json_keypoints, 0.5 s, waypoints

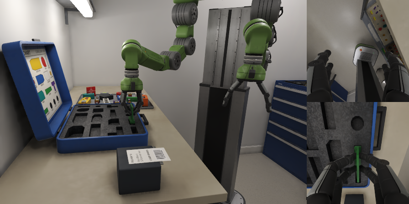R 520 -196 950, 0 0 -100, -75 66 0, 0, tips 18 -7 146, 18 8 146, -18 8 146, -18 -8 146. L 370 230 1026, 0 0 -100, 19 -98 0, 126, tips 18 74 147, 18 -74 147, -18 -74 147, -18 74 147. Base. Camera 1179 376 1225, -79 -55 -26, -58 82 3
{"right": {"points": [520.5, -196.1, 1069.8, 527.7, -202.5, 949.7, 512.7, -189.2, 949.8], "thumb": [18.4, -7.4, 146.2], "index": [18.4, 8.4, 146.0], "middle": [-18.4, 7.8, 146.2], "ring": [-18.4, -7.9, 146.2]}, "left": {"points": [369.7, 229.8, 1145.8, 383.7, 158.3, 1025.7, 355.7, 301.7, 1025.9], "thumb": [18.4, 74.0, 146.6], "index": [18.4, -74.1, 146.5], "middle": [-18.4, -74.1, 146.5], "ring": [-18.4, 74.1, 146.5]}, "base": [0.0, 0.0, 0.000]}

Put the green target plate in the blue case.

{"right": {"points": [520.4, -196.1, 1057.8, 527.7, -202.5, 937.7, 512.7, -189.2, 937.8], "thumb": [18.4, 3.2, 141.4], "index": [18.4, -7.5, 138.5], "middle": [-18.4, -8.1, 138.8], "ring": [-18.4, 8.0, 138.8]}, "left": {"points": [370.0, 229.6, 1145.8, 382.9, 157.8, 1025.7, 356.8, 301.6, 1025.9]}, "base": [-0.1, -0.1, 0.000]}
